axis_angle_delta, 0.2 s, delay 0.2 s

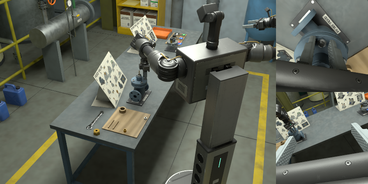R 334 -521 1393, 82 49 -29, 50 -87 -4, 110. L 632 114 976, 0 0 -100, -97 24 0, 26. Base. Camera -1101 979 2118, 76 -35 -55, -42 -91 0

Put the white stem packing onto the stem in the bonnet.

right position: 0.0 0.0 0.0
left position: 0.0 0.0 0.0; rotation: 0.01 0.00 -1.00 0.6; gripper: 2.3
base: 0.0 0.0 0.0
